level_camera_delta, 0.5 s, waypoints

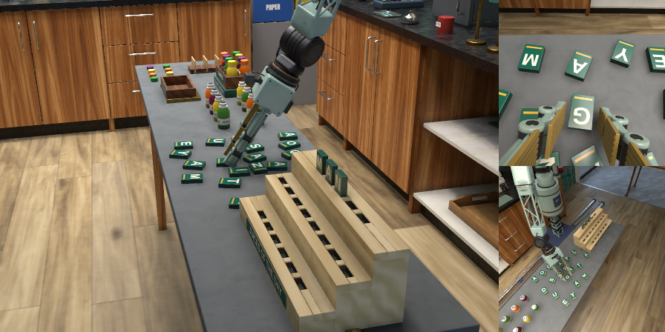R -54 611 1536, -53 85 -2, -3 0 100, 50. Camera 642, -1 39 92, 100 2 0

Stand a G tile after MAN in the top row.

R500500500500499500475
